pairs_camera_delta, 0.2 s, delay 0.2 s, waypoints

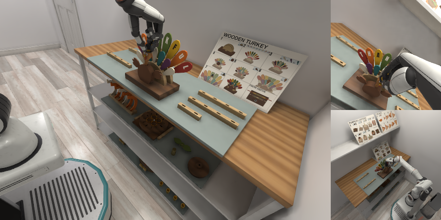R -85 -268 632, -3 67 74, 68 -53 51, 12, tips 19 61 174, 31 97 181, 5 92 179, -14 57 94, -30 56 85. Base. Camera 1297, 12 -75 -65

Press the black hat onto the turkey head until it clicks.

position x=-5 y=+17 z=+15 rotation rx=-0.7 ry=-0.1 rz=+0.6 grip=-11 thumb thumb_x=+1 thumb_y=+6 thumb_z=-2 index index_x=-1 index_y=-8 index_z=-1 middle middle_x=+1 middle_y=-5 middle_z=-1 ring ring_x=+0 ring_y=+0 ring_z=+0 little little_x=+0 little_y=+0 little_z=+0 | base forward=+0 left=+0 turn_left=+0.0
